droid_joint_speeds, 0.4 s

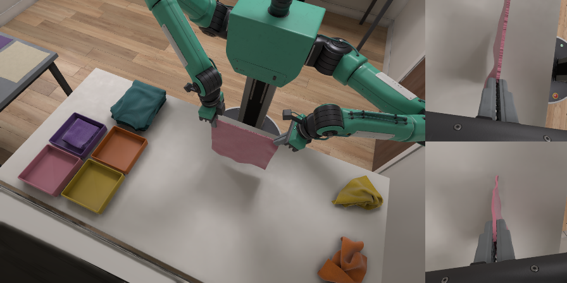R joints 141 19 -136 118 -45 45 -29, 471 -63 262, 0 17 -99, -100 0 0, 3. L joints 96 60 -81 123 111 -76 -26, 466 174 296, 0 -45 -89, -100 0 0, 3. Torso joints 609. Base. Camera 976 118 1049, -47 -17 -86, -41 91 4

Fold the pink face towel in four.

[-0.32, 0.11, 0.18, -0.11, -0.30, 0.16, 0.16, 0.97, -0.09, -0.05, -0.06, -0.11, -0.05, 0.04, -0.08, 0.97, -0.001, 0.000, 0.000, 0.000]
